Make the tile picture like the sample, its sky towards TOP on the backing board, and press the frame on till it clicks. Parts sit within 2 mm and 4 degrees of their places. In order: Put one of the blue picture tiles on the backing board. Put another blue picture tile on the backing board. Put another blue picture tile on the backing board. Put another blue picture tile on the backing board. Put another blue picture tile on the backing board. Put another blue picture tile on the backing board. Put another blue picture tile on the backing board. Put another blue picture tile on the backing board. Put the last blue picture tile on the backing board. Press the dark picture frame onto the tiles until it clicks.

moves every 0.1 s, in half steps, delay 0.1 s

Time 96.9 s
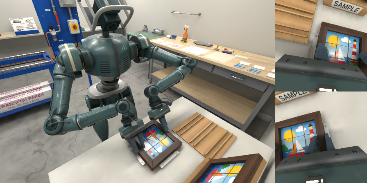C535 R504649339535581453420500440026e413621351 L540647365538578450420500439000e576587437

R500516500 L500516500
R500516500 L501518498
R500516500 L501518498502500501500
hold
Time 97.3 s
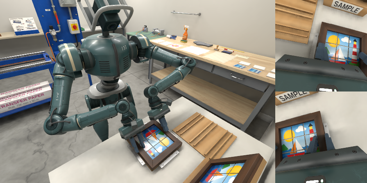C535 R504649339536580452420500440026e412621352 L540647365539577449421500439000e576587437

hold
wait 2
R500510500 L501510498
R500504500 L501502498
R500498500 L501492498
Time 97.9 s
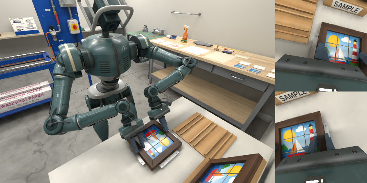C535 R504649339536580452420500440026e412621352 L540647365539577450421500439000e576587438

R500494500 L501482498
L500476500
L500480500
L500490500
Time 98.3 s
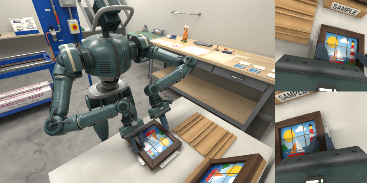C535 R504649339535581452420499440026e413621351 L540643364538578450421500439000e577586438

hold
R500496500
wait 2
R500498500 L499492502500500500540e500490497
R500502500500500500512 L500480503500500500540e503482500
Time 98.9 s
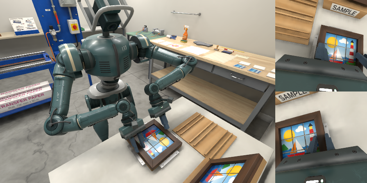C535 R504649339535581452420499440026e413621351 L540642364538578450421500439000e577585438

L505462504500500500540
R499500502 L511446509500500500540
R499494502 L521432519500500500540
R497482500 L531422528500500500540
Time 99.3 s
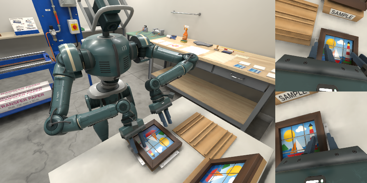C535 R505649338535581452420499440038e413621351 L541634366538578450421500439027e578580439

R494464498 L541422538500500500540
R489448494500500500540e498468477 L544430544501498498535e523458567
R477432487500500500540e487458472 L543446540
R464422478500500500539e477458474 L536460532500500500500
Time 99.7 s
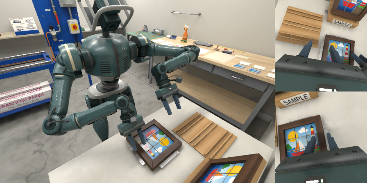C535 R503641338535581453420499440041e413617349 L549618374538578450421500439063e583571452

R450424473 L525474523
R446428469 L516484515
R450444470 L507494508
R457460473
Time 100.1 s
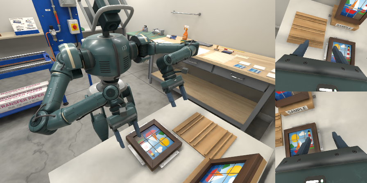C535 R493624332535581453420500440077e406608344 L555611379538578450421500439080e585568462

R471474482
R482486488
R491494495
hold
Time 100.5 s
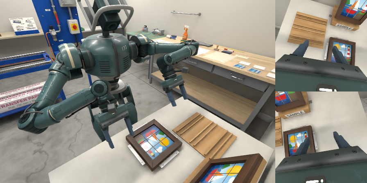C535 R486618328535581453420500440080e399605342 L555611379538578450421500439080e585568462

hold
hold
hold
hold
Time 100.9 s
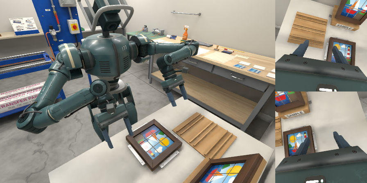C535 R486618328535581453420500440080e399604342 L556611379538578450421500439080e585568462

hold
hold
hold
hold
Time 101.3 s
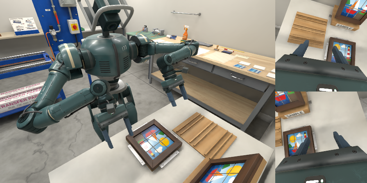C535 R486618328535581453420500440080e399604342 L555611379538578450421500439080e585568462

done
